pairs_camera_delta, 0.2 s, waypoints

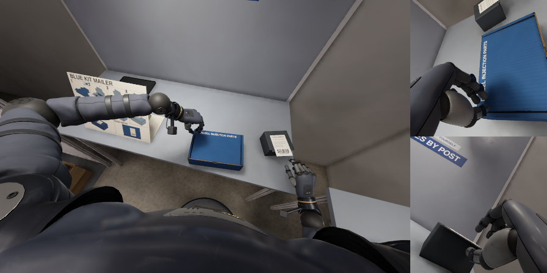R 373 124 608, -4 -57 82, -2 -82 -57, 17, tips 15 25 125, 15 69 126, 6 43 74, -10 40 66, -21 39 60. L -47 -24 634, 0 51 86, -96 25 -15, 6, tips 15 -37 124, 23 -57 125, 6 -58 125, -10 -40 66, -22 -39 59. Base. Camera 668, 0 -52 -86

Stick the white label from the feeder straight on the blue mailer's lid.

R: position x=+0 y=-17 z=+14 rotation rx=+0.1 ry=+0.1 rz=+0.0 grip=-1 thumb thumb_x=+0 thumb_y=+0 thumb_z=+0 index index_x=+0 index_y=+0 index_z=+0 middle middle_x=+0 middle_y=+0 middle_z=+0 ring ring_x=+0 ring_y=+0 ring_z=-1 little little_x=+0 little_y=+0 little_z=-1 | L: position x=+0 y=+0 z=+0 grip=-1 thumb thumb_x=+0 thumb_y=+0 thumb_z=+0 index index_x=+0 index_y=+0 index_z=+1 middle middle_x=+0 middle_y=+0 middle_z=+0 ring ring_x=+0 ring_y=+0 ring_z=+0 little little_x=+0 little_y=-1 little_z=+0 | base forward=+0 left=+0 turn_left=+0.0
